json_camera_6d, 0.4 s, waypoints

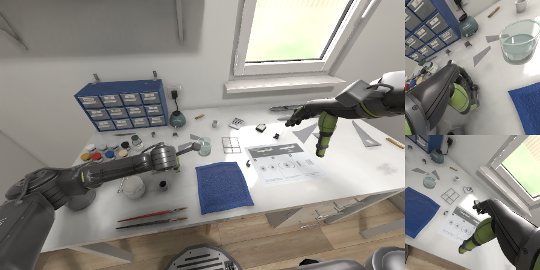R 276 3 369, 0 74 67, -15 -67 73, 96, tips 15 -12 123, 21 106 124, 4 106 125, -13 107 122, -28 104 102. L -114 133 590, 10 71 70, 39 62 -68, 8, tips 18 -30 107, 18 -62 108, 7 -44 67, -10 -41 60, -21 -41 54. Base. Camera 500, 0 -74 -68
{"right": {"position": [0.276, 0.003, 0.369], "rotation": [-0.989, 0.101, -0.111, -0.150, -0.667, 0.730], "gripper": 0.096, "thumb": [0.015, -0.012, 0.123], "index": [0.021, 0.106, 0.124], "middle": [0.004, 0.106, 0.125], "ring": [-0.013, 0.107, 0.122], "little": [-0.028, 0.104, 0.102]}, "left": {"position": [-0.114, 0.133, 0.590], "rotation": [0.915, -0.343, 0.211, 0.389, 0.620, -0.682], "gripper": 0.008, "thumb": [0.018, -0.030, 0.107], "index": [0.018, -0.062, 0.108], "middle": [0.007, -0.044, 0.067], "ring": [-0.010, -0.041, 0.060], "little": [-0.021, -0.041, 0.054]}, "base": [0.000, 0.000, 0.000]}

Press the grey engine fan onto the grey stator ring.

{"right": {"position": [0.276, 0.003, 0.369], "rotation": [-0.989, 0.101, -0.111, -0.150, -0.666, 0.730], "gripper": 0.096, "thumb": [0.015, -0.012, 0.123], "index": [0.021, 0.106, 0.124], "middle": [0.004, 0.106, 0.125], "ring": [-0.013, 0.107, 0.122], "little": [-0.028, 0.104, 0.102]}, "left": {"position": [-0.115, 0.132, 0.590], "rotation": [0.916, -0.342, 0.211, 0.389, 0.618, -0.684], "gripper": 0.000, "thumb": [0.017, -0.032, 0.105], "index": [0.018, -0.057, 0.106], "middle": [0.007, -0.044, 0.067], "ring": [-0.010, -0.041, 0.060], "little": [-0.021, -0.041, 0.054]}, "base": [0.000, 0.000, 0.000]}
